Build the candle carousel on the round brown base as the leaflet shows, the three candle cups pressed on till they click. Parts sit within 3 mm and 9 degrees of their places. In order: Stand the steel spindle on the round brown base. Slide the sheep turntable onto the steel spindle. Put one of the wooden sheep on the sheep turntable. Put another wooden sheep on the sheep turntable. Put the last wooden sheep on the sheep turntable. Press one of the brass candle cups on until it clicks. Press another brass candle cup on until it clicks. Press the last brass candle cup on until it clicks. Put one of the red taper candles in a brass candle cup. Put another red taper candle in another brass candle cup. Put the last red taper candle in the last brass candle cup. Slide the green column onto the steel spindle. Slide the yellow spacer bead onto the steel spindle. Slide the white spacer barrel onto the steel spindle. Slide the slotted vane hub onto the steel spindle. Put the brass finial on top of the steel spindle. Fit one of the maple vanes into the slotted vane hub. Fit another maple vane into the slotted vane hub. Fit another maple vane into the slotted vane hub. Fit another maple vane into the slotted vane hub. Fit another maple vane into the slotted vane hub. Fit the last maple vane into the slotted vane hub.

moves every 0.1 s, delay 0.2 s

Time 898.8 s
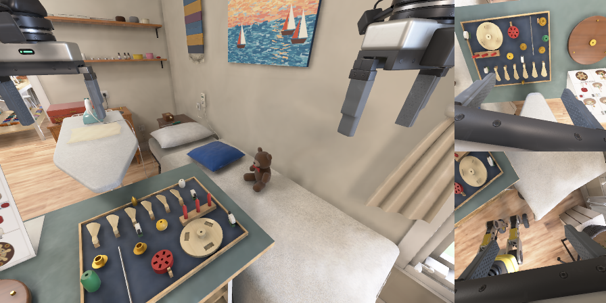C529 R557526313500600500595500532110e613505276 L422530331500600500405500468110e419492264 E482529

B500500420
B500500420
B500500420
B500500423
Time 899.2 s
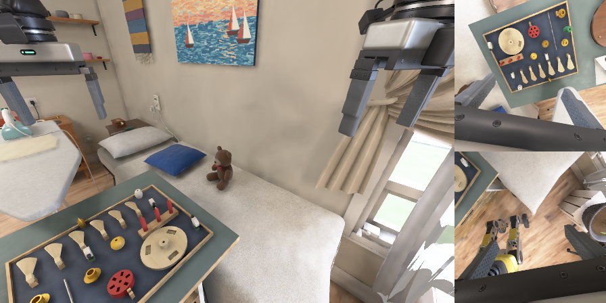C529 R557526313500600500595500532110e613505276 L422530331500600500405500468110e419492264 E482529

B500500427
B500500432
B500500439
B500500447
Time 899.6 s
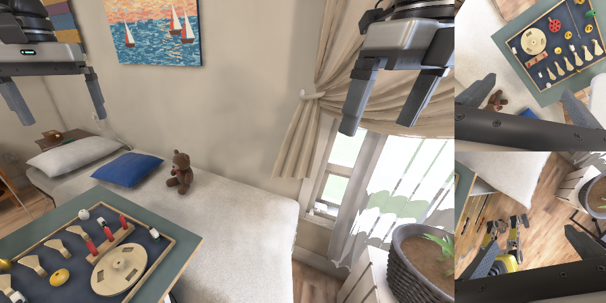C529 R557526313500600500595500532110e613505277 L422530331500600500405500468110e419492263 E482529

L499500499 B500500455
R499500500 B500500464
B500500475
L499500500 B500500486
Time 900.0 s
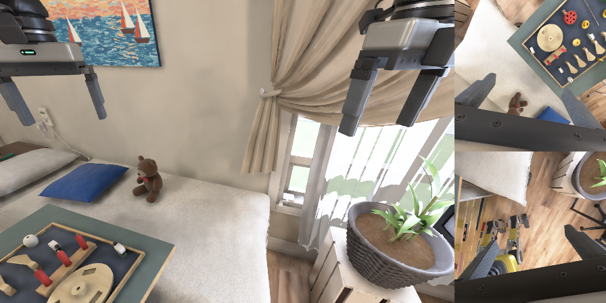C529 R557526313500600500595500532110e612505278 L422530331500600500405500468110e418492262 E482529

R499500501 L498500500
hold
R499500500
hold
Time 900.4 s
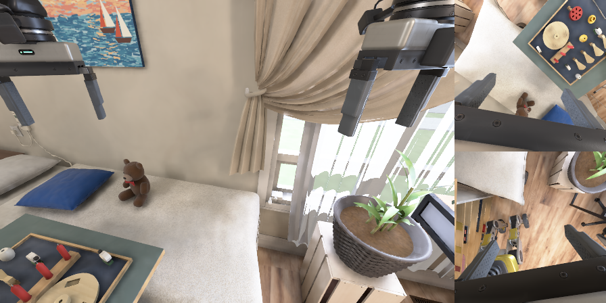C529 R557526313500600500595500532110e611505280 L421530331500600500405500468110e417492261 E482529

hold
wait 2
E512501
E536503
E568505
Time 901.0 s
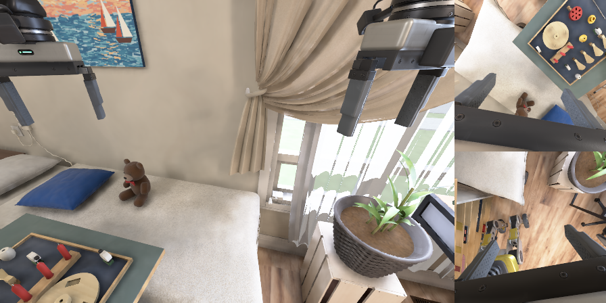C529 R557526313500600500595500531110e611505279 L421530331500600500405500469110e417492261 E482529

E601507
E627509
E643510
E648511
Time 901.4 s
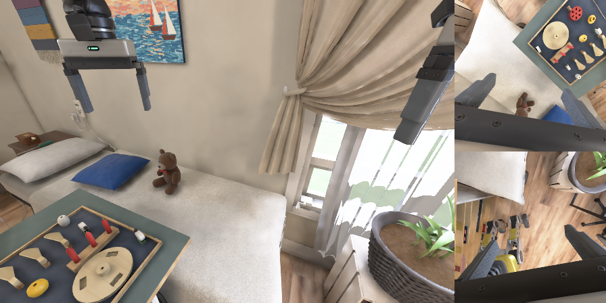C530 R580526292500600500600500502110e622504244 L456530350500600500400500498110e432491285 E500530

E640510
E621509
E592507
E556504
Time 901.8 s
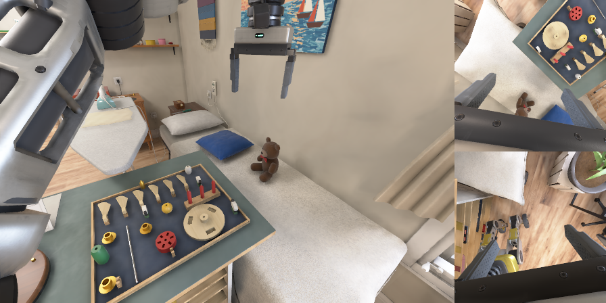C533 R604525235500600500583500444110e611503171 L537528354500600500417500557110e479490314 E535533

hold
hold
hold
hold
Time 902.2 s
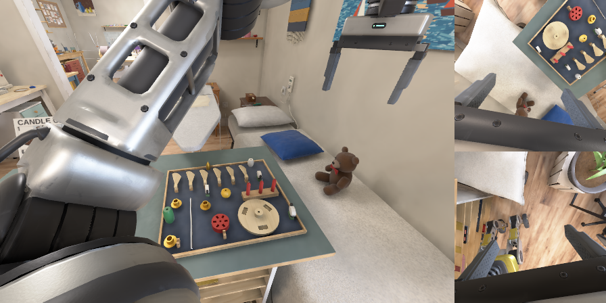C534 R603524209500600500566500425110e593503146 L568528341500600500434500575110e501490317 E550534

hold
hold
L499516500502498498475e486502511
L497532500505497495460e474505521
L496544499507496492464e468507524
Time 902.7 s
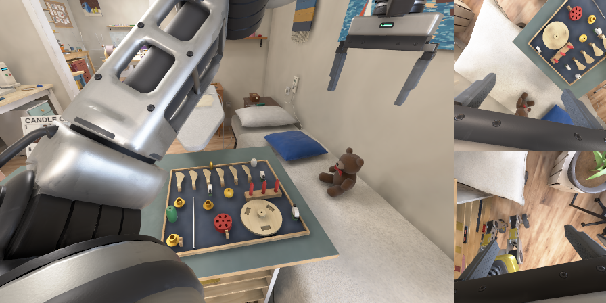C534 R603524208500600500565500424110e593503145 L568531341501600501434500575089e500490319 E550534

L496549498508495491466e470511523
L495552498508494491500
L495554498508494491494
L495554498508495492500e486518516
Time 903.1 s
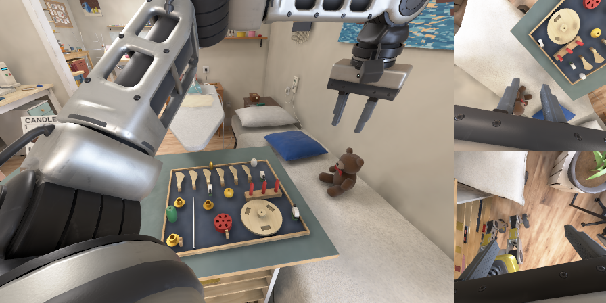C534 R603524208500600500565500424110e593503145 L566551340512598513428499570036e488494328 E550534

L495552498508495492500e491523517
L495544498507496493500e494524515
L496534498506497494500e497518510
L498519499e499510505
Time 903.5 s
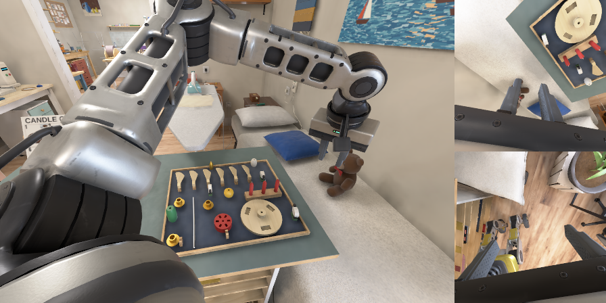C534 R603524208500600500565500424110e593503145 L565571339521595525424500565029e484500333 E550534

L499506500501499499500
L500500500
hold
B500500501
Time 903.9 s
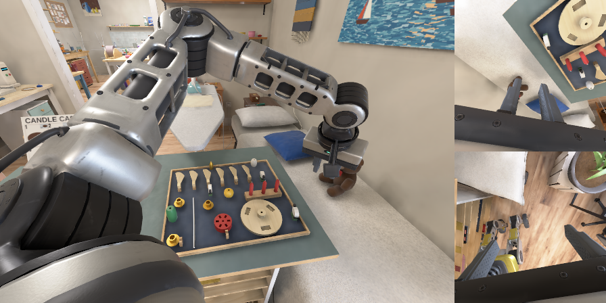C534 R603524208500600500565500424110e593503145 L564578339524592530422500563029e483505336 E550534

B500500507
B500500517
B500500530
R500500501 L499500501 B500500543
B500500553
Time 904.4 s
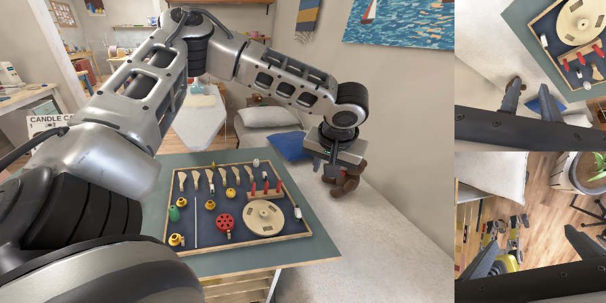C534 R603524208500600500565500424110e594503147 L564578339524592530422500563029e481505336 E550534

R500500501 L499500501 B500500562
R500500501 B500500569
B500500574
L499500500 B500500576
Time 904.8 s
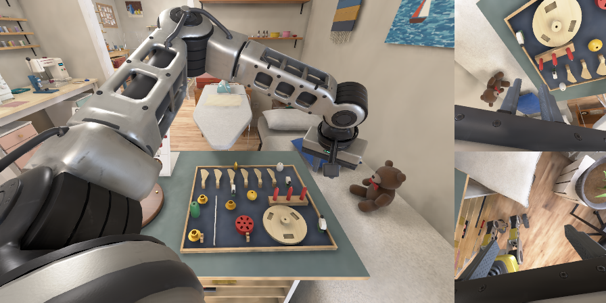C534 R603524208500600500565500424110e595503148 L563578339524592529422500563029e479505336 E550534

B500500576
B500500575
B500500571
B500500565
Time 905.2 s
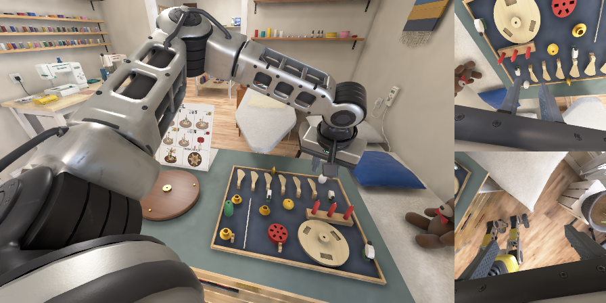C534 R603524209500600500565500424110e595502148 L563578339524592529422501563029e479505336 E550534

B500500556
L501500500 B500500547
B500500536
R500500499 L501500499 B500500524
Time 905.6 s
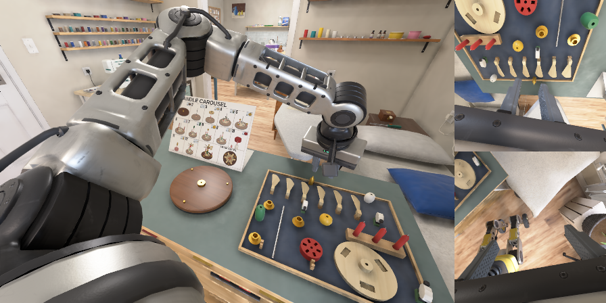C534 R603524209500600500565500424110e593502145 L563578339524592529422501563029e482505336 E550534

B500500511
L501500499
R500500499
hold
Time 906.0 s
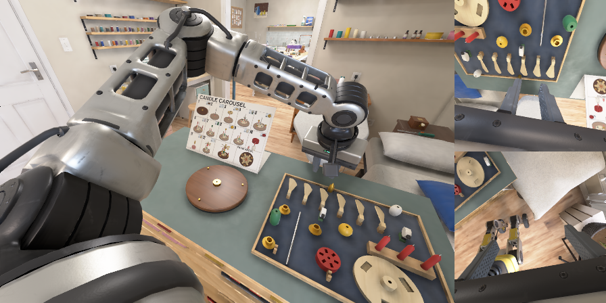C534 R603524208500600500565500424110e593503145 L564578339524592529422501563029e483505336 E550534

hold
L498512500502499498500
L497525499505497497500e502517507
L496536499507496495500e505524508
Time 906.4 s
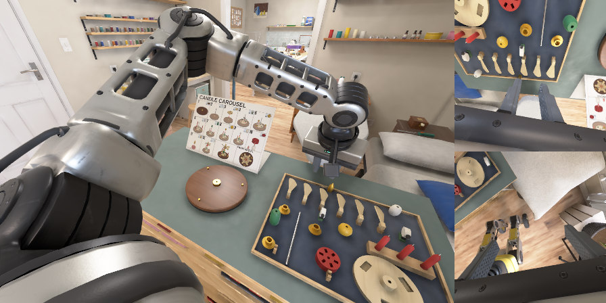C534 R603524208500600500565500424110e593503145 L564578339525592530422501563029e483506336 E550534

L495541500508495494500e505530509
L494544499508495494500e508531507
L495544499509495494500e512530504
L495544499509496494500e510538504
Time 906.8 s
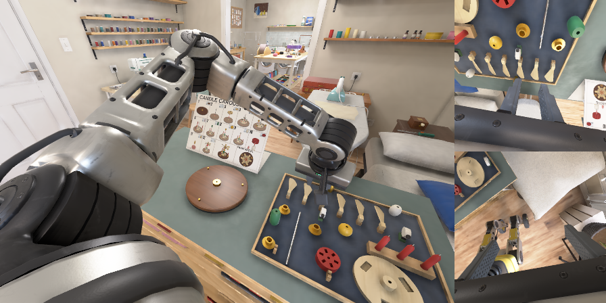C534 R603524208500600500565500424110e593503145 L562594339529587541418500558029e485518340 E550534

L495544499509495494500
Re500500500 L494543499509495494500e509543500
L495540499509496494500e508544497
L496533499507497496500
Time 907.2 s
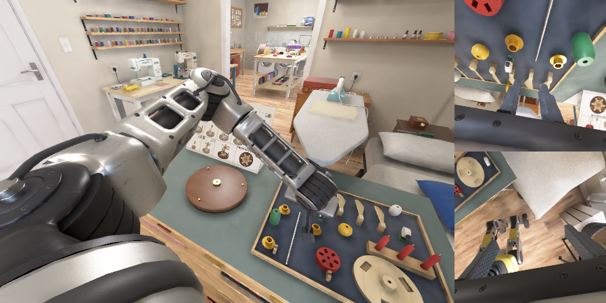C534 R603524208500600500565500424110e593503145 L559613338532578554414499551029e490535341 E550534

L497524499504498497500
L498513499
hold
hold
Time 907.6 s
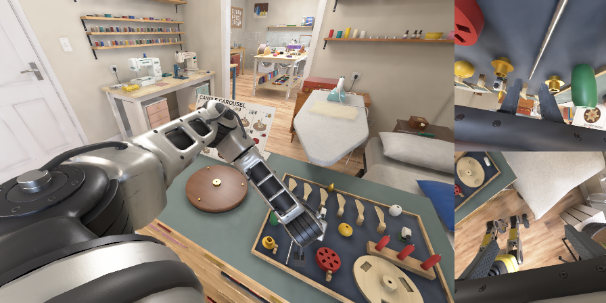C534 R603524208500600500565500424110e593503145 L558626338534571562412500548029e492545339 E550534

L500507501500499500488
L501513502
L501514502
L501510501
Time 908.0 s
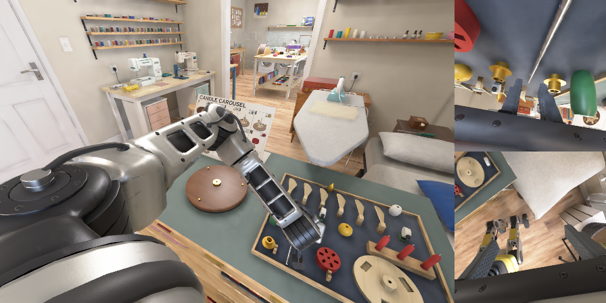C534 R603524208500600500565500424110e593503145 L558628338533571562412500547017e493547339 E550534

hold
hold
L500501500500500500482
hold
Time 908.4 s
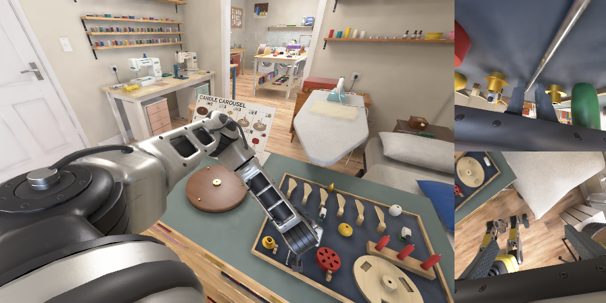C534 R603524208500600500565500424110e593503145 L558632339533571562412500547018e494549338 E550534

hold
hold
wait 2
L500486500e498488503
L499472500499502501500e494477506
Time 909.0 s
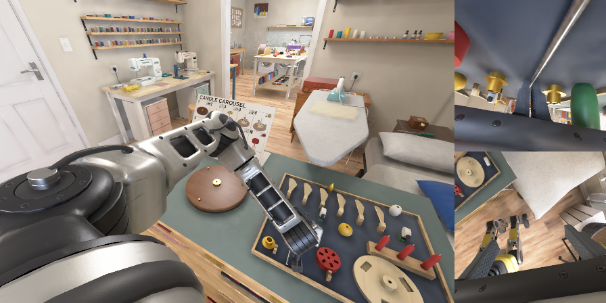C534 R603524208500600500565500424110e593503145 L558632339533570563412500547004e493549338 E550534

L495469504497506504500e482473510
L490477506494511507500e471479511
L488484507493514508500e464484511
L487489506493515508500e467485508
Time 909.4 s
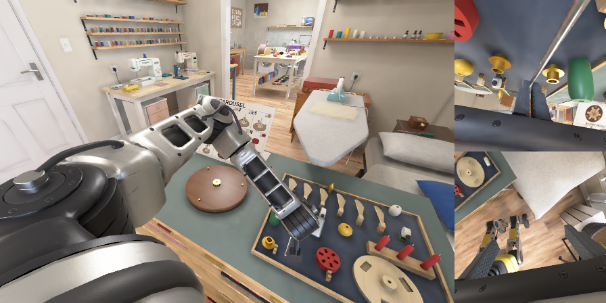C534 R603524208500600500565500424110e593503145 L556621340535575556416498555004e486540342 E550534

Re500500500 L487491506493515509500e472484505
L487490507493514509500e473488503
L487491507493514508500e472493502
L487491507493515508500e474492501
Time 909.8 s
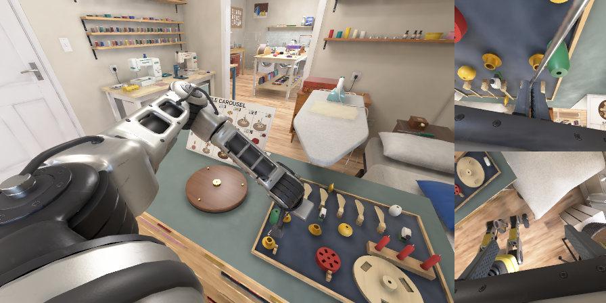C534 R603524208500600500565500424110e593503145 L550616342535585540431495572004e473533344 E550534

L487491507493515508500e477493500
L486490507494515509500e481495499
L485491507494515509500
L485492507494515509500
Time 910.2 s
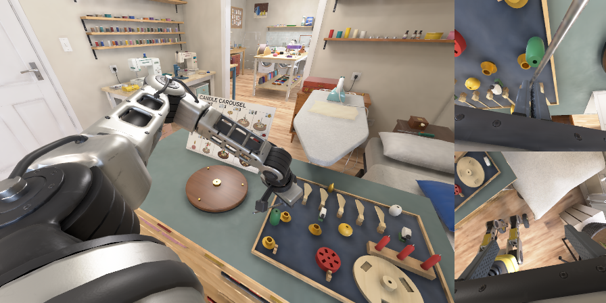C534 R603524208500600500565500424110e593503145 L545612345532591525446496584004e465531344 E550534

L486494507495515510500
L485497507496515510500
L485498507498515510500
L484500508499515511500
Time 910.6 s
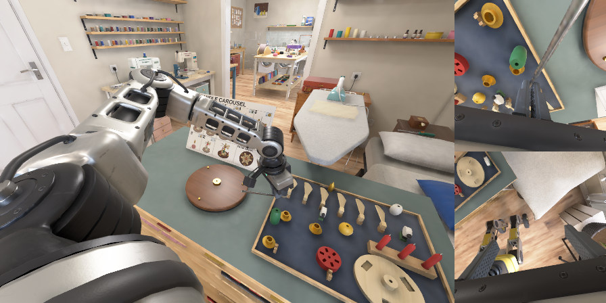C534 R603523208500600500565500424110e593502145 L538608348522597510469498595004e459528344 E550534

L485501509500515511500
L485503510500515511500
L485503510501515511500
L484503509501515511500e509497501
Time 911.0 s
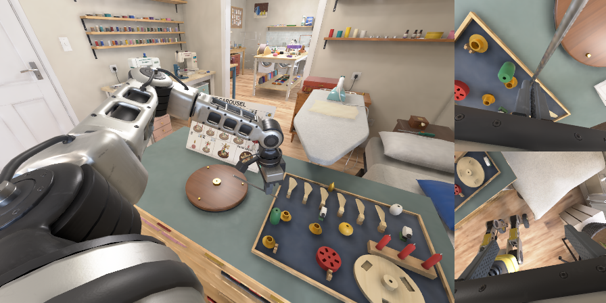C534 R603523208500600500565500424110e593502145 L531609352508600505492496600004e460527344 E550534

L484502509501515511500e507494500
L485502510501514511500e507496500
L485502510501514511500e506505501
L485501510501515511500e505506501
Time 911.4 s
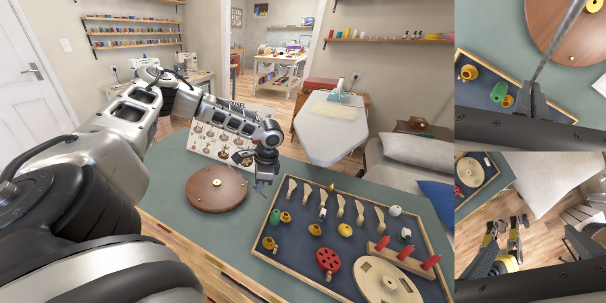C534 R603524208500600500565500424110e593503145 L524611356493600506515495599004e463527344 E550534

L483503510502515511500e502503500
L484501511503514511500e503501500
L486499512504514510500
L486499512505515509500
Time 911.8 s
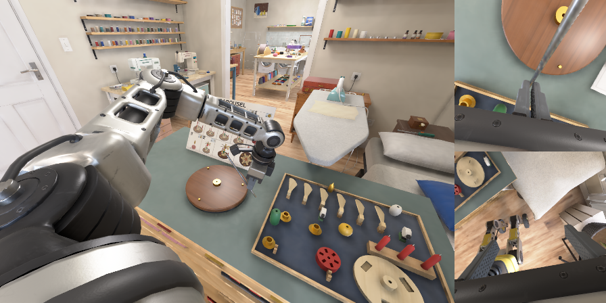C534 R603524208500600500565500424110e593503145 L518611360481598510534497594004e464528344 E550534

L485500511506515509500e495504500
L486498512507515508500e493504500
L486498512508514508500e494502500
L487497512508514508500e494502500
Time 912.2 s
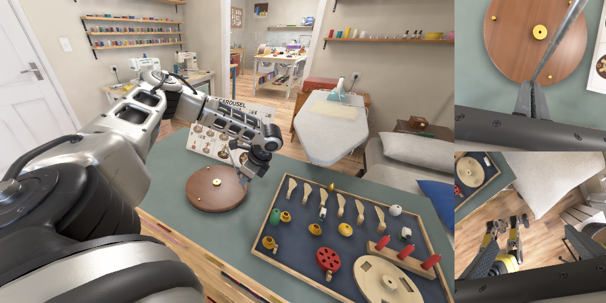C534 R603524208500600500565500424110e593503145 L511611365470592525557496582004e463529344 E550534

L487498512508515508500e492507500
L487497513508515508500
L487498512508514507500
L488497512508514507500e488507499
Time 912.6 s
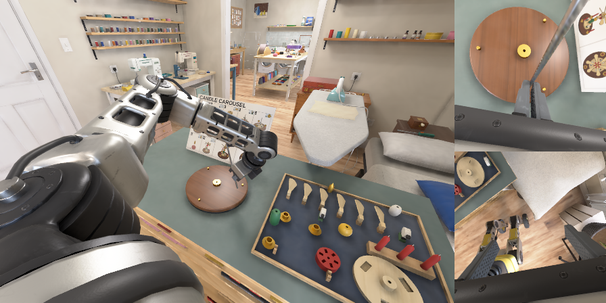C534 R603524208500600500565500424110e593503145 L506610370467586540572495569004e460531344 E550534

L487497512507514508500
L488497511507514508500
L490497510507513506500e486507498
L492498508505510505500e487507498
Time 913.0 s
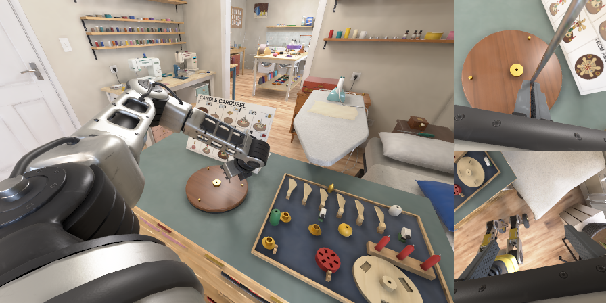C534 R603524208500600500565500424110e593503145 L500609376469575558587498550004e454533343 E550534

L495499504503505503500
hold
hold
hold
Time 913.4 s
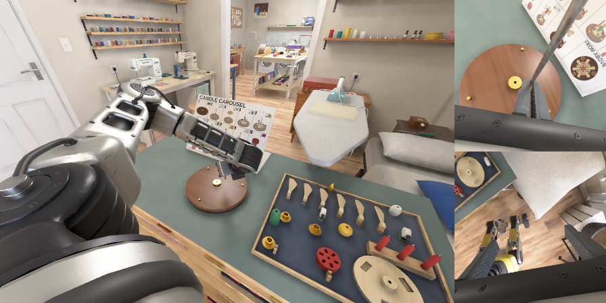C534 R603524208500600500565500424110e593503145 L498608378471571564591500541004e451535343 E550534

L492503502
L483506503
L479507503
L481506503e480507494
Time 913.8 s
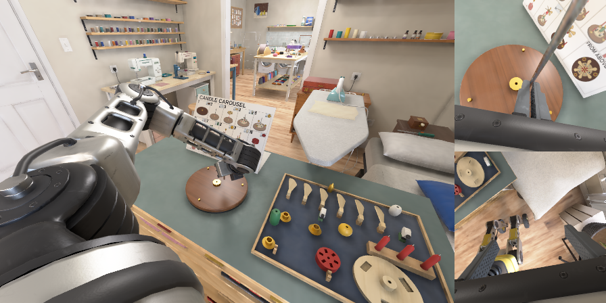C534 R603524208500600500565500424110e593503145 L494610378471571564591500541004e448535342 E550534

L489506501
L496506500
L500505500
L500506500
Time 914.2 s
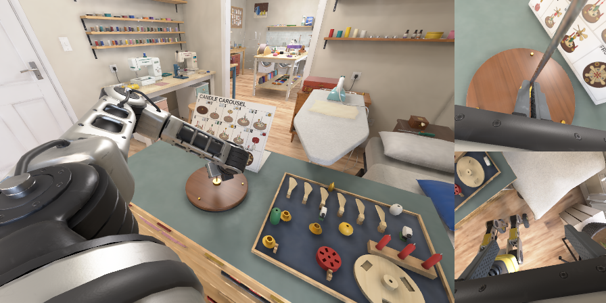C534 R603523208500600500565500424110e593502145 L489611379471571564591500541004e443536340 E550534

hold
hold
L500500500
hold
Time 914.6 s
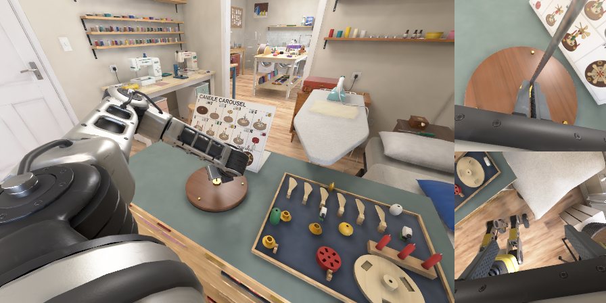C534 R603523208500600500565500424110e593502145 L489613379471571564591500541004e443537341 E550534

L500501500
L500504500
L500507500500500500514
hold
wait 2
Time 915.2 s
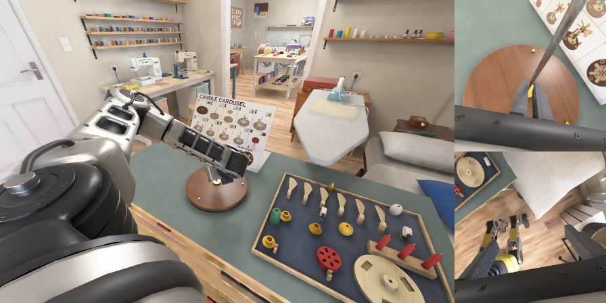C534 R603523208500600500565500424110e593502145 L489615379471571564591500542018e444537341 E550534

hold
hold
hold
hold
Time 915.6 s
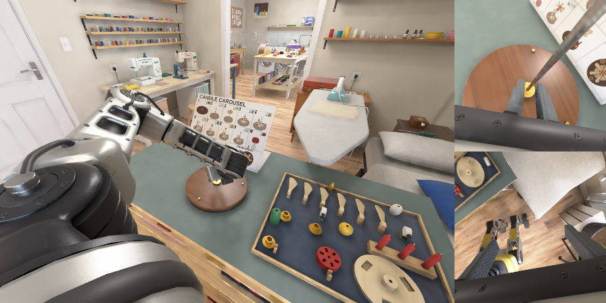C534 R603523208500600500565500424110e593502145 L489615379471571564591500541018e444537341 E550534

L505494490
L512489479500501500510
L523491473500507500500
L533495472500512500511
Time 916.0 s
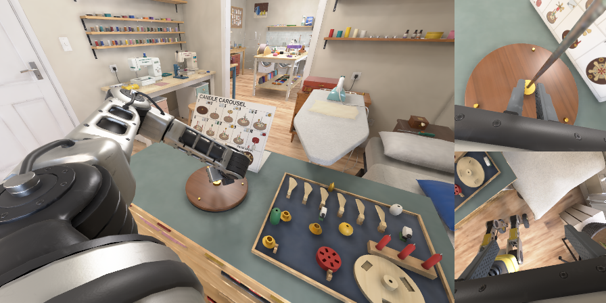C534 R603523208500600500565500424110e593502145 L491613376471571564591500541020e444537341 E550534

L540499470500516500500
L544501470499518500508
L545501470499518500500
L545500470500518500504e535500503
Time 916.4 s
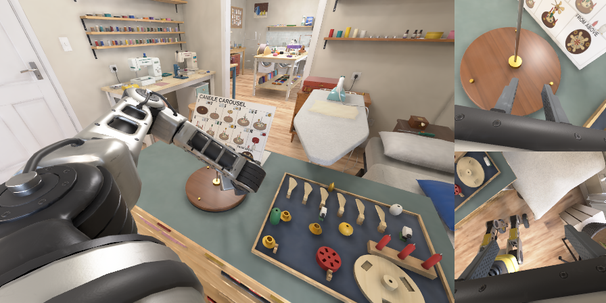C534 R603523208500600500565500424110e593502145 L508611362486571569598500520048e455538344 E550534

L545501469500519500500e537500501
L545501469500519500500
L544501469499519500500
L545500469499519500500
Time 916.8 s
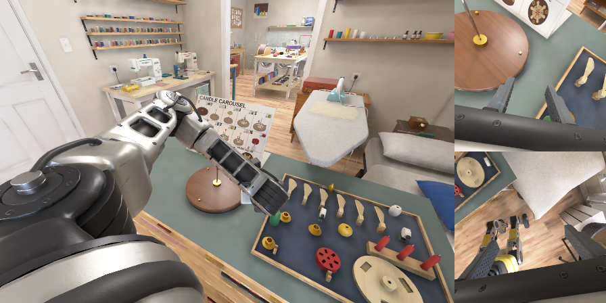C534 R603524208500600500565500424110e593503145 L528613349505571570600500492052e471540344 E550534

L545502468500519500500
L545503468500518499500
L544504468499518499500e533500491
L544504468499519500500
